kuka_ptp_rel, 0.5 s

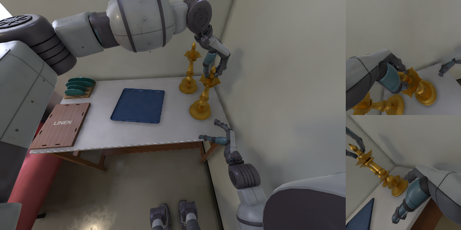R joints -22 8 8 140 5 -27 88, 438 -248 89, 74 57 -35, 58 -81 -8, 119, tips 21 -14 152, 30 130 154, 6 130 155. L joints 111 13 -87 94 92 -57 -2, 629 -259 306, 0 1 -100, -13 99 1, 22, tips 20 -36 153, 34 -80 155, 8 -76 155. Torso joints 494. Camera 178 -10 649, 56 -8 -82, -13 -99 0

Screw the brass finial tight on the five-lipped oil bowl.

R: PTP_REL {A1 0.01, A2 0.05, A3 0.06, A4 0.06, A5 0.07, A6 -0.01, A7 0.04}
L: PTP_REL {A1 0.43, A2 -2.33, A3 -0.11, A4 8.25, A5 -27.88, A6 -15.80, A7 54.74}
L: GRIP(33.9)
L: SET_thumb({thumb_x 0.4, thumb_y 3.0, thumb_z 0.0})
L: SET_index({index_x -0.5, index_y -3.9, index_z -1.0})
L: SET_middle({middle_x 0.7, middle_y -9.2, middle_z -0.4})
